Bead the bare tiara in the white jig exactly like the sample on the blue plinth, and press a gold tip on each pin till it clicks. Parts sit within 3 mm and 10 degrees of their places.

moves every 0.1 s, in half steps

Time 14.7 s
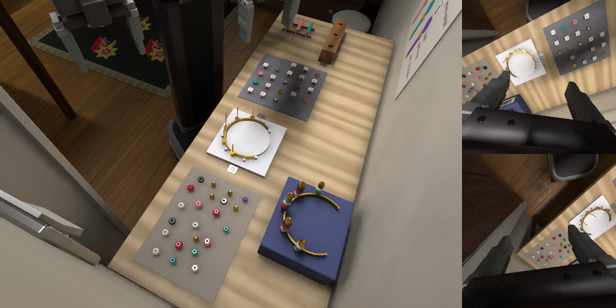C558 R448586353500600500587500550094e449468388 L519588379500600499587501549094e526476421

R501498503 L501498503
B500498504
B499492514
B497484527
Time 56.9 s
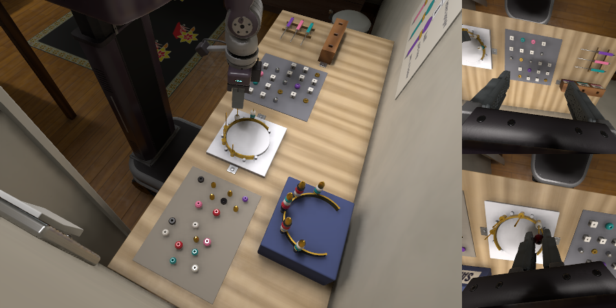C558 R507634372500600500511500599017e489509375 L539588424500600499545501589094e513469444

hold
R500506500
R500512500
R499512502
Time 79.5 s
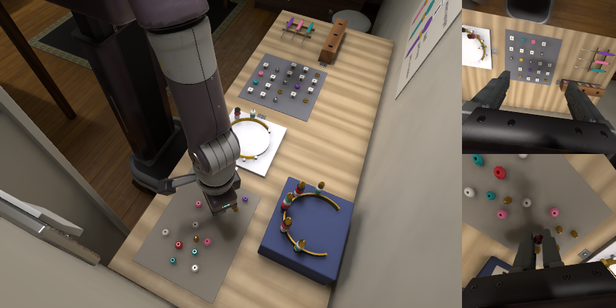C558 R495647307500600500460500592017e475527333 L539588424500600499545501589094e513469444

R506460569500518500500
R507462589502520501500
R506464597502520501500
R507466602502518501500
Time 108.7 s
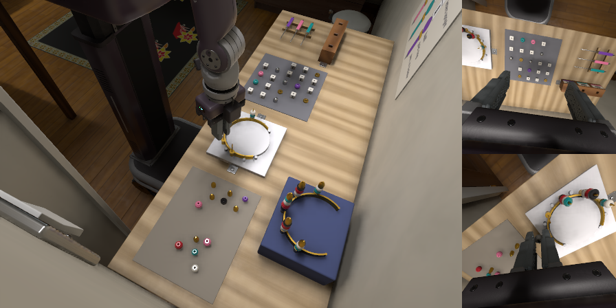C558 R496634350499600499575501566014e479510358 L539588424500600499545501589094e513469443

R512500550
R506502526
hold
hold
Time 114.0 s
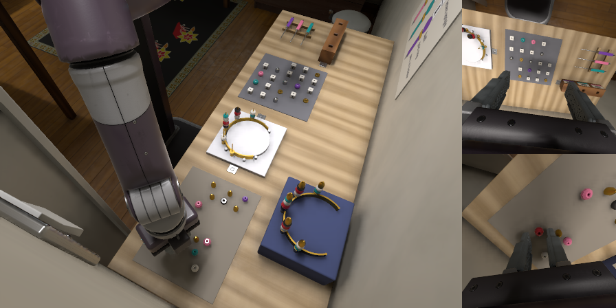C558 R475648288500600500579500561028e461532323 L539588424500600499545501589094e513469443

R499522502
R501526503
R501524503
R499518502
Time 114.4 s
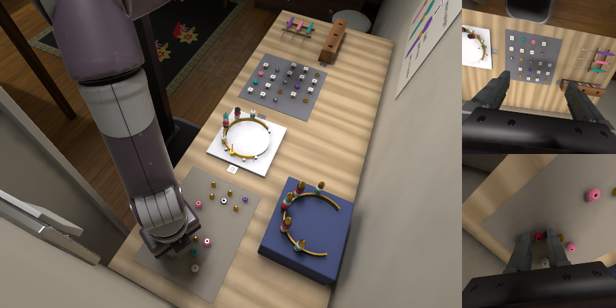C558 R475654288500600500579500561028e461537323 L539588423500600499545501589094e513469443

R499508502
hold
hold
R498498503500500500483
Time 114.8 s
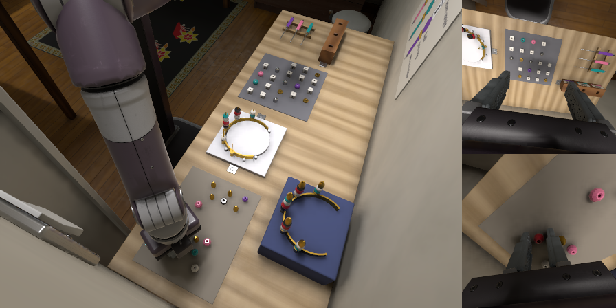C558 R475655288500600500579500561028e461538322 L539588424500600499545501589094e513469444

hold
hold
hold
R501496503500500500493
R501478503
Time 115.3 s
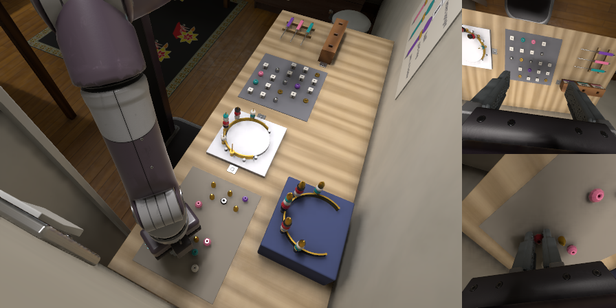C558 R475654288500600500579500561017e461538322 L539588423500600499545501589094e513469443

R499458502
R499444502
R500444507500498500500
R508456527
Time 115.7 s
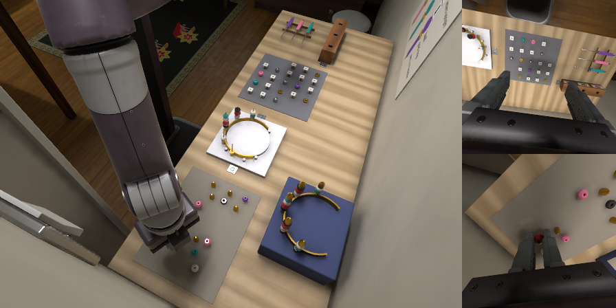C558 R476643288500600499578500562018e461529324 L539588424500600499545500589094e513469443

R517470550
R525476573500498500500
R530476594
R534478603503498499500
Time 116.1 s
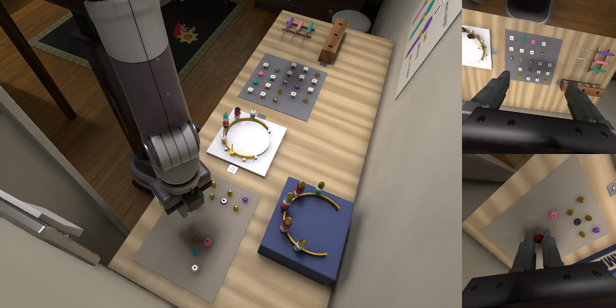C558 R481638305500600499578501563017e465519332 L539588424500600499545500589094e513469443

R534480606503498499500e525470559
R534484606503498499500
R535486604501498498500
R537488605501498498500
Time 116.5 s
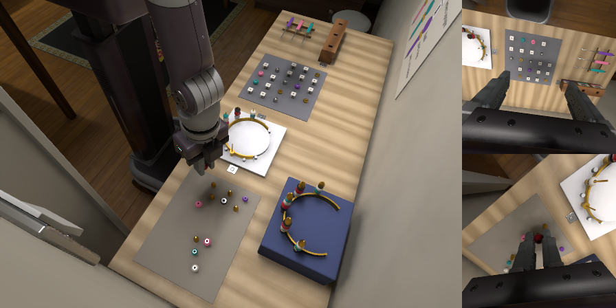C558 R489635328500600499577501564017e471513345 L539588424500600499545500589094e513469443

R536490607503498499500
R534494606503498499500
R531496599
R525500580501498498500
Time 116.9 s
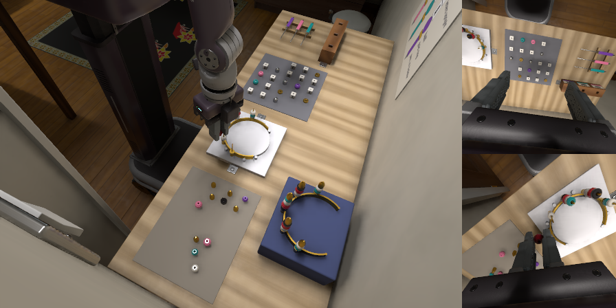C558 R496634349499600499576501565017e477510359 L539588424500600499545501589094e513469443

R518502556
R508502530
R502500511503500499500
R501500503
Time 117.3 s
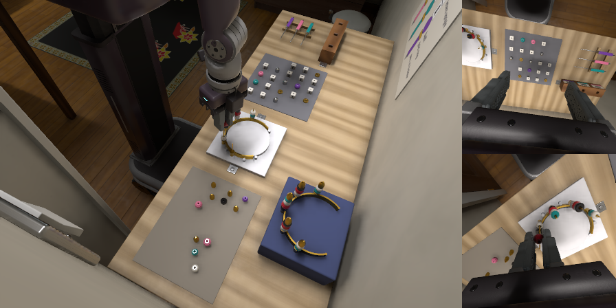C558 R497634354500600500576500565017e480510363 L539588424500600499545501589094e513469443

hold
hold
R500506500
R502512501
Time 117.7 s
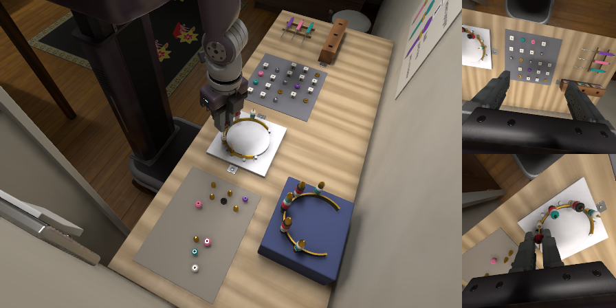C558 R498635354500600500576500565017e480510363 L539588424500600499545501589094e513469443

R502512501
R500510500
R497508501
R497506501
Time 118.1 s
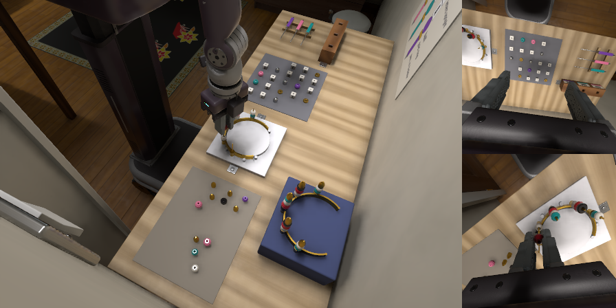C558 R498638354500600500576500565017e481513362 L539588424500600499545501589094e513469443

R499506502
R499506502
hold
hold
hold
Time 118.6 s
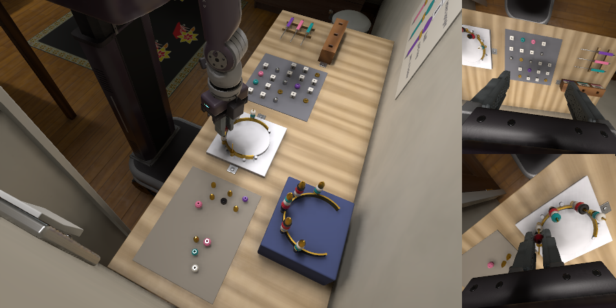C558 R498639354500600500576500565017e482514362 L539588424500600499545501589094e513469443

hold
hold
R497500501
hold
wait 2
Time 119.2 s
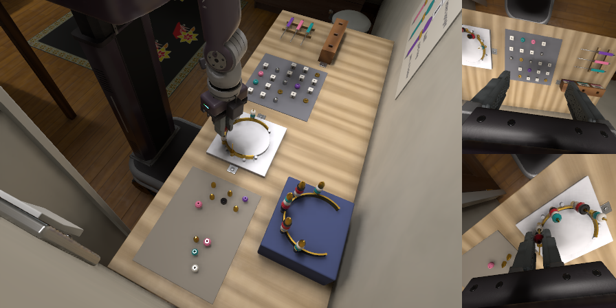C558 R498639354500600500576500565017e482514362 L539588424500600499545501589094e513469443

R499510502
R499522502
R499528502
R500526500501500498510
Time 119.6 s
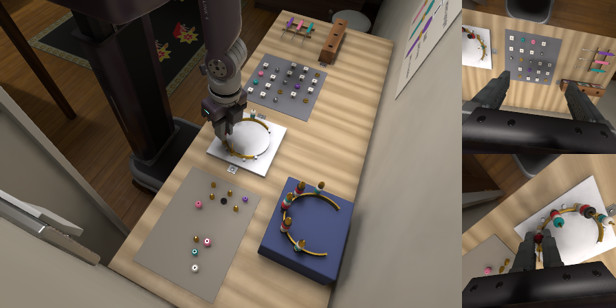C558 R498644354499600500576500565017e483518361 L539588424500600499545501589094e513469443

R498514499499500497508
R497502501
hold
R499496502
